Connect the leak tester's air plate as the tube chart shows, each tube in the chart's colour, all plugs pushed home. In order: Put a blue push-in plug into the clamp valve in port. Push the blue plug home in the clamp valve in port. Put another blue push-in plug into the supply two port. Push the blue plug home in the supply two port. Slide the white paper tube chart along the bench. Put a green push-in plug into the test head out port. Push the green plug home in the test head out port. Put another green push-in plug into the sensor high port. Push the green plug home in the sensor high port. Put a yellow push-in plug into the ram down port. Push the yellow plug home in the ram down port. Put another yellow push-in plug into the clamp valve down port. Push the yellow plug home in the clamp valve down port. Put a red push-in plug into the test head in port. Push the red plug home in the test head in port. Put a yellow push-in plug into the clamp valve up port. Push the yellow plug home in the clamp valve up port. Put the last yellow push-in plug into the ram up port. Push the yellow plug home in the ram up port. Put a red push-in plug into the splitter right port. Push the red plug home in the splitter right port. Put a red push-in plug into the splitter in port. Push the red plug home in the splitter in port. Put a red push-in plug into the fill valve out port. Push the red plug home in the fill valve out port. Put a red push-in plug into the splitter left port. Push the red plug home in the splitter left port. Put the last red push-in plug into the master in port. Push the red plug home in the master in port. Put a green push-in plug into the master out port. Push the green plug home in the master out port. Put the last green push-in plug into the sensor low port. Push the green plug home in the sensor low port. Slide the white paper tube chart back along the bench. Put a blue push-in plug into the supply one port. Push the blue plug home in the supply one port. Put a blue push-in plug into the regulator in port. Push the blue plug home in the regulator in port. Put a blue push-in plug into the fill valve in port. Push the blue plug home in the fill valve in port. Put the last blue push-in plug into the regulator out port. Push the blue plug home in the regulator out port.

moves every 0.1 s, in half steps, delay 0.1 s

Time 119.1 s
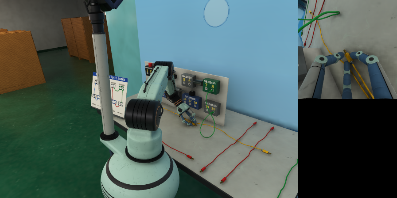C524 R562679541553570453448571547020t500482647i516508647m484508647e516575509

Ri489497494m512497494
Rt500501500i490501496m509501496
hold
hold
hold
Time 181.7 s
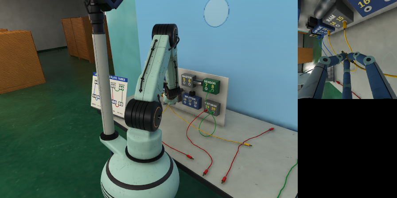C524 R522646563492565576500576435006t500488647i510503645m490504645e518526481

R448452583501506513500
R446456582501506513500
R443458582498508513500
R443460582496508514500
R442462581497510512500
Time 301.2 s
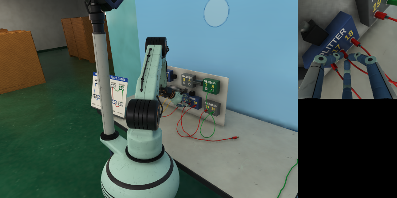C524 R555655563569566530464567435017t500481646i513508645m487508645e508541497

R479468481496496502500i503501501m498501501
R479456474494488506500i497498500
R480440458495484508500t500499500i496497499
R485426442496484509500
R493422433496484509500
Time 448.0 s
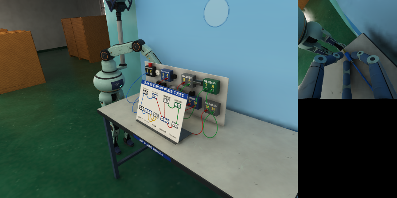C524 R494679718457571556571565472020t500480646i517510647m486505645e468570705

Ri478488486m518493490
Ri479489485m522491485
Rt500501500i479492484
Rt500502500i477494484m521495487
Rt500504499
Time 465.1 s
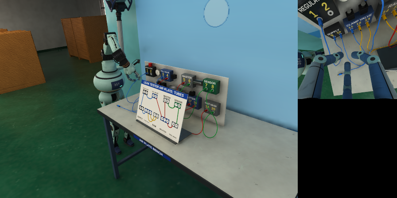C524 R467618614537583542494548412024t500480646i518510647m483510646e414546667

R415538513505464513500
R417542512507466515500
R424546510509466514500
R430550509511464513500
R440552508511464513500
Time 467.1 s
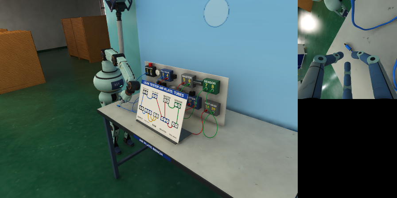C524 R430668618448571548552571452024t500480646i518510647m483510646e427589659

R499504502
R489518512
R475534524
R468542531
R469542529500502500500
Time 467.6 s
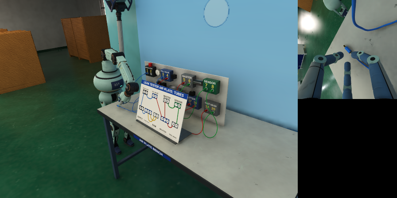C524 R427672620448571548552571452024t500480646i518510647m483510646e426586659

R475534524
R483524517
R491512509
hold
R499502502
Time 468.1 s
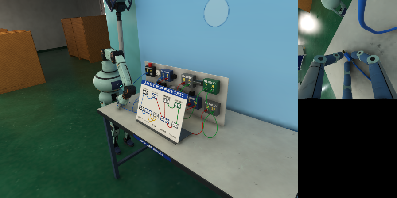C524 R422680626448571549551571452023t500480646i517509646m483510646e425583659

hold
Rt500508500i492496500m508496500
Ri481490491m518490492
Ri483491492m517491492
Ri488495494m511495494
Ri490500496m510500496
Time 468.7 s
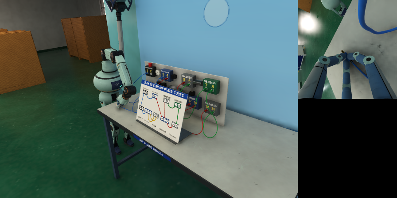C524 R422680626449571549551571452006t500488646i510502644m490502644e425583659

hold
hold
hold
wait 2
R500490500
R500478500
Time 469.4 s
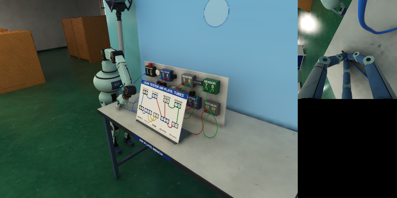C524 R422680626448571549551571452006t500488646i510503645m490503645e425583659

R500466500
R500462500
R500474500
hold
hold
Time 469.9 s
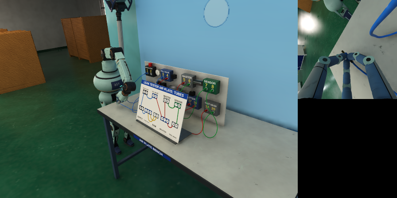C524 R422672626449571549552571452006t500488646i510503645m490503645e425576659

hold
R500480500497504500500
R498456499494510498500
R498436496490518497500
R498426496487526498500
R501424496487530498500
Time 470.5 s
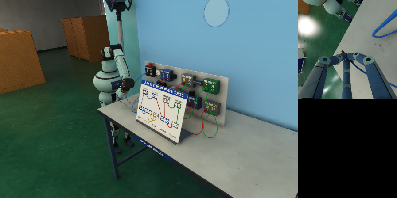C524 R421664626453573549548568445006t500488646i510503645m490503645e423568660

R500426493485532497500
R503432490485534497500
R505436489485536497500
R510444490487534498500
R514444488488534496500
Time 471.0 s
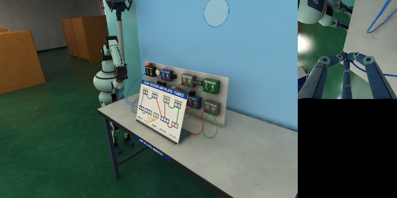C524 R423645624470581550530558424006t500488646i510503645m490503645e416552664

R518448488488534496500
R522450486488534496500
R527452487489536495500
R531454488490536493500
R533456489492536494500
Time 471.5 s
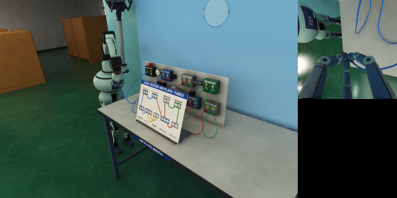C524 R429631620489588547505548412006t500488646i510503645m490503645e411543667

R537458490493536493500
R541458490496538492500
R543460492497536493500
R547462492500536493500
R553464494501536491500
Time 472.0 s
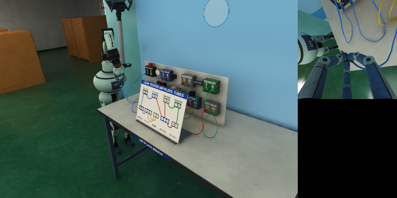C524 R438621617508590543480543412006t500488646i510503645m490503645e409537670

R557468496504536491500
R563470501509536491500
R570480506513534492500
R577488513515534493500
R580500526521530495500
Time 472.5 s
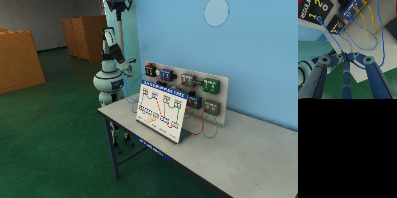C524 R457611617530586541453551427006t500488646i510503645m490503645e411537672

R578510536525526496500
R575522544526522499500
R573528550526518501500
R561526546522510501500
R545520537514504501500
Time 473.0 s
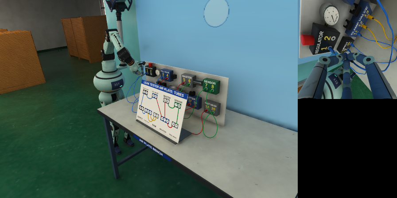C524 R478615628541576551440564453006t500488646i510503645m490503645e418541672

R525512523509502501500
R512506511504500501500
R506502505
R503502502
hold
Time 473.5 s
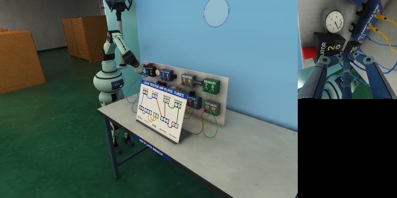C524 R485617634541572556438567459006t500488646i510503645m490503645e422543672

hold
hold
hold
hold
R507498507496504502500
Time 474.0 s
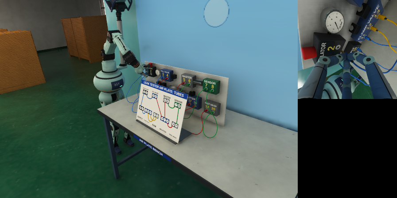C524 R485618634541572556438567459006t500488646i510503645m490503645e422543672

R514496515494506505500
R516496519494504505500
R516500516
R515500513
R513500509
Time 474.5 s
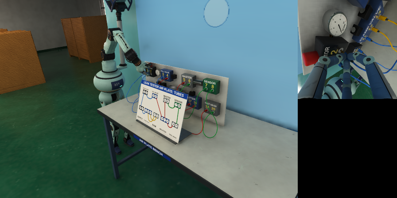C524 R488617637541575552435564459006t500488646i510503645m490503645e423539676

R511498508
R512500511
hold
R505500506
hold
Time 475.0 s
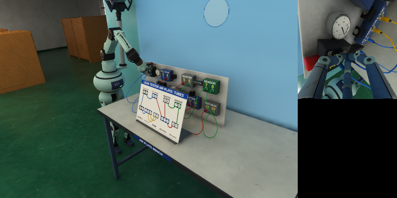C524 R490617639541575552435564459007t500488646i510505645m491507645e424538677

hold
Ri484492491m514490492
Ri483492491m515489491
hold
Ri484495492m516493492
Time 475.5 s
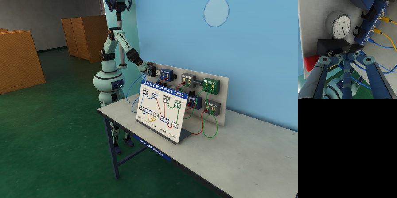C524 R490617639541575552435564459006t500488646i510504645m490505645e424538677

Rm516496492
hold
hold
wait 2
Ri492498496m508498496
Ri499500500m501500500
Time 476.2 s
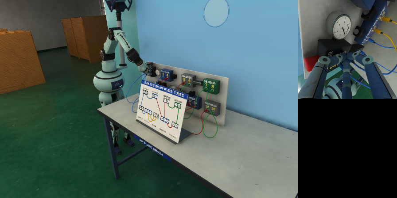C524 R490617639541575552435564459005t500488646i510502646m490503646e424538677

R501498498504500498500t500498500i502501500m498501500
R498498496505498496500t500495500i504502500m496502500
R491502491504498495500t500494500i506505500m494504500
R488504489505498494500m495505500
R487508491506498495500i503505501m497504501
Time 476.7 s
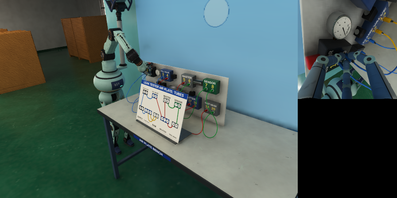C524 R490617639542573554437566459011t500485646i512503646m488504646e424539676

R490508493505498496500
R495504496502498497500
Rm500501500
Ri500501500
hold
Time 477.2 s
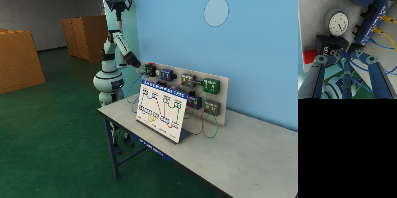C524 R488618637544570557440570461021t500482646i516509646m484509646e423542673

Ri491495500m509495500
Ri479488486m521488486
Ri479488486m521488486
Ri480489484m521489484
Ri478493484m522493484
Ri477495483m523495483
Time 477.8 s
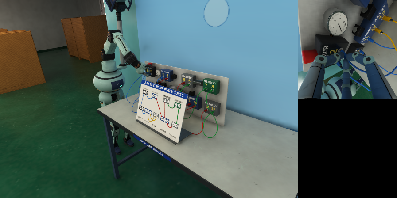C524 R487618637543570557440570461007t500482646i508501642m491501642e423542673

Rm523496484
hold
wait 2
R506502505
R510504510
R517504514
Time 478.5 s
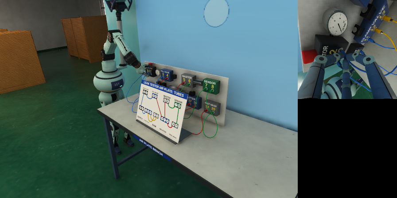C524 R487619637543570557440570461007t500482646i508501642m491501642e423542673

R523504519
R525504520
R524502522
R519498518
R516500516
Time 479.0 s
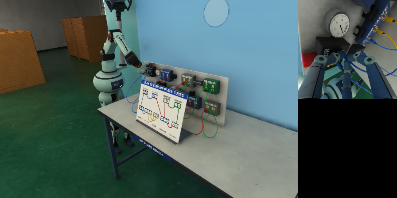C524 R489619638544570557440569461008t500482646i508504642m491504642e424541674

R505502506
R497504498
R497504498
hold
hold
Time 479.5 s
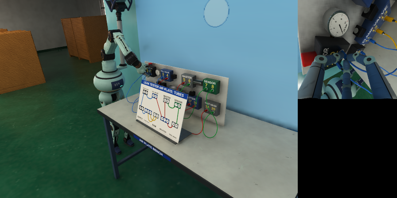C524 R489619638543570557440570461008t500481646i508502641m491502642e423542674

R501496498t500494500i497503499m503504499
R498492496t500480500i528520505m473520505
R491486489t500479500i535524504m466524504
R485480479t500488500i530519503m471518503
R480470473500502500500i509505500m492504500
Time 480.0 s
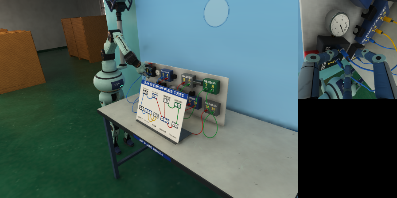C524 R488617636544570557440570461060t500462647i533520646m467520647e423542673

R475460470503504500500i497497500m503497500
R468450462t500501500
R465444455503502500500i496497500m504497500
R463442452
R463442452
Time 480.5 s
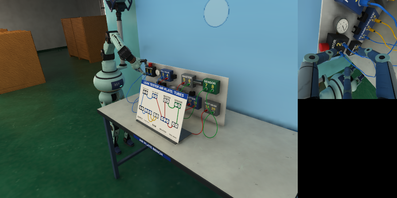C524 R481606628545569557439570463062t500462647i534520646m466520647e418544670

R468448459500498500500
R473456466
R485472477497498500500
R491484486497496500500
hold
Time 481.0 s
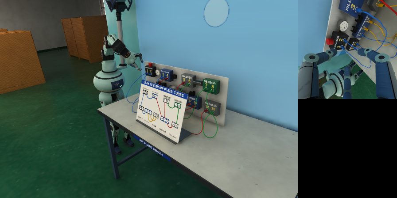C524 R473593617544570557440570461060t500462647i533519646m467519647e415552664

hold
R500500500
hold
hold
hold
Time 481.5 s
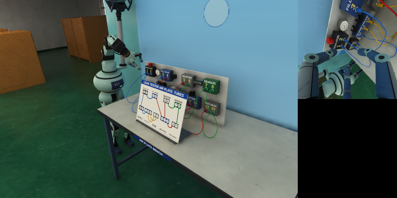C524 R473593617543570557440570461060t500462647i533519646m467519647e415554662

hold
hold
hold
hold
hold
